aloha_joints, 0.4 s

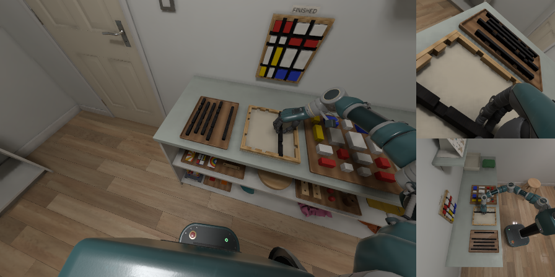R joints 77 55 -89 65 125 -69 -81, 582 -292 35, -1 1 -100, 16 99 1, 12, tips 15 33 124, 24 60 125, 6 60 125, -10 42 56, -22 42 51. Torso joints 644. Base. Camera 126 4 556, 58 7 -81, 12 -99 0
[1.349, 0.959, -1.559, 1.132, 2.190, -1.204, -1.421, 0.13, 0.015, 0.033, 0.124, 0.024, 0.060, 0.125, 0.006, 0.060, 0.125, -0.010, 0.042, 0.056, -0.022, 0.042, 0.051, 0.644, 0.000, 0.000, 0.000]

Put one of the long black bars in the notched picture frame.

[1.354, 0.962, -1.558, 1.136, 2.188, -1.208, -1.416, 0.18, 0.015, 0.031, 0.124, 0.024, 0.063, 0.126, 0.006, 0.063, 0.125, -0.010, 0.041, 0.057, -0.022, 0.042, 0.051, 0.645, 0.000, 0.000, 0.000]
